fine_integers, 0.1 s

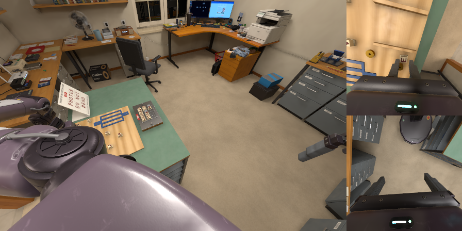R 386 -217 380, 0 0 -100, 0 100 0, 110. L 50 708 56, 0 0 -100, -94 35 0, 26. Base. Head 35 50. Camera 115 47 662, 52 37 -77, 57 -82 0
38647,-21733,38013,-15,-31397,10,11000,5040,70779,5591,-17918,25750,-31,2596,0,0,0,6120,8727

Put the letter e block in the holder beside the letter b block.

38645,-21715,38022,-13,-31408,-5,11000,5127,70753,4531,-17899,25767,-29,2596,-5,-4,1,6105,8727
